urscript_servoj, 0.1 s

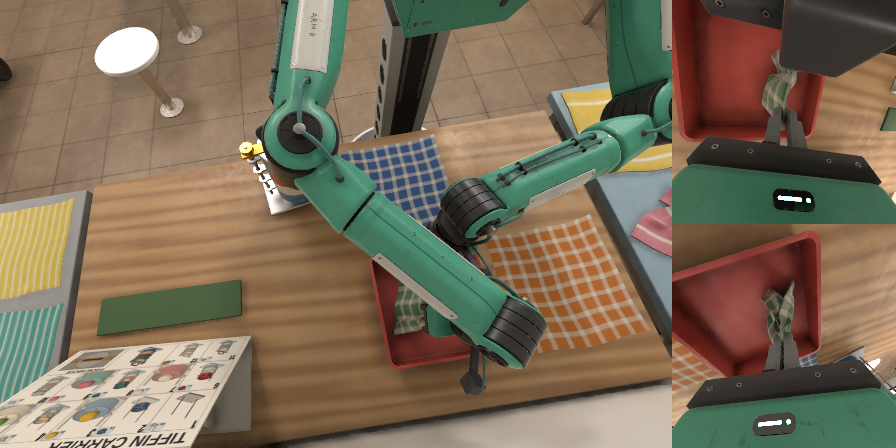R joints 80 19 -96 60 -94 98 48, 682 -176 125, -25 -23 -94, -5 -97 25, 2. L joints 64 0 -79 78 53 -77 74, 605 -172 124, 24 -25 -94, -5 -97 24, 9. Torso joints 710. Base. Camera 717 -327 763, -36 -1 -93, 15 99 -6
servoj([1.4017, 0.3238, -1.6694, 1.0536, -1.6357, 1.7029, 0.8304]) # right
rq_move(250) # right
servoj([1.1255, 0.0021, -1.3744, 1.3621, 0.9225, -1.3401, 1.2895]) # left
rq_move(233) # left
set_torso([0.710])
set_base([0.000, 0.000, 0.0000])

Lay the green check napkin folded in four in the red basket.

servoj([1.3866, 0.2670, -1.6842, 1.0073, -1.6483, 1.7012, 0.8471]) # right
rq_move(254) # right
servoj([1.0984, 0.0609, -1.3725, 1.4101, 0.9179, -1.3062, 1.2834]) # left
rq_move(242) # left
